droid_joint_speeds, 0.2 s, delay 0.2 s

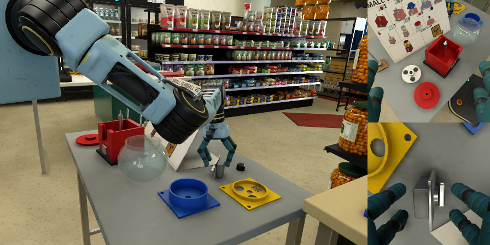R joints 41 33 -45 79 -139 93 94, 533 -271 58, 6 -13 -99, -41 90 -14, 51, tips 19 -34 131, 19 34 131, -19 34 131, -19 -34 131. L joints -12 52 55 125 -66 102 -124, 345 332 388, 38 -67 -63, -87 -49 0, 112, tips 19 66 131, 19 -66 131, -19 -66 131, -19 66 131. Torso joints 706. Base. Camera -136 -734 432, 70 65 -30, 69 -72 3

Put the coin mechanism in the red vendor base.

[-0.01, -0.03, -0.02, -0.06, -0.02, -0.06, -0.01, 0.54, 0.000, 0.000, 0.000, 0.000, 0.000, 0.000, 0.000, 0.000, 0.000, 0.000, 0.000, 0.000, 0.00, 0.00, 0.00, 0.00, 0.00, 0.00, 0.00, 0.00, 0.000, 0.000, 0.000, 0.000, 0.000, 0.000, 0.000, 0.000, 0.000, 0.000, 0.000, 0.000, 0.000, 0.000, 0.000, 0.00]
